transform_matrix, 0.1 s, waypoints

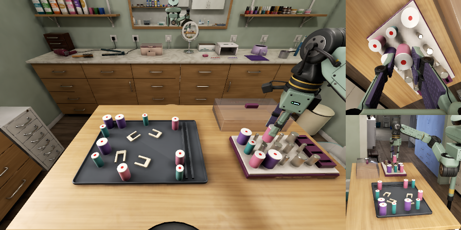R 568 -331 160, 0 0 -100, 82 -57 0, 30. Base. Camera 242 1 473, 78 1 -63, 1 -100 0
matrix: 0.566 0.824 0.001 0.568 0.824 -0.566 0.004 -0.331 0.004 -0.002 -1.000 0.160; gripper: 0.030
base: 0.000 0.000 0.000

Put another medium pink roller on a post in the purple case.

matrix: 0.566 0.824 0.002 0.567 0.824 -0.566 0.002 -0.336 0.003 0.000 -1.000 0.158; gripper: 0.020
